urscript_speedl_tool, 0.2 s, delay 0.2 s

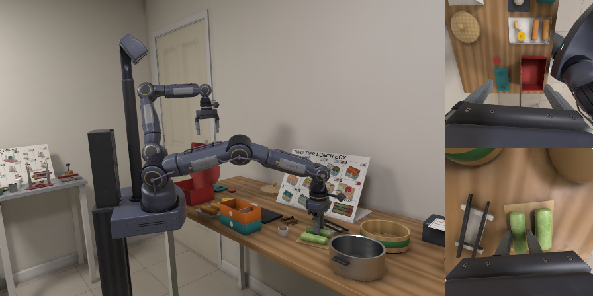R 348 522 1138, 0 100 0, -60 0 -80, 31. L -88 179 1686, 0 100 0, -83 0 -56, 110. Base. Camera 559, -1 16 99, 100 5 0

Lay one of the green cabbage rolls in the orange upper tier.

speedl(in_tool([-0.094, 0.007, -0.128, 0.00, -0.01, 0.08]), a=5) # right
rq_move(191) # right
speedl(in_tool([0.002, 0.000, 0.000, 0.00, 0.00, 0.00]), a=5) # left
rq_move(0) # left
set_base([0.000, 0.000, 0.00])
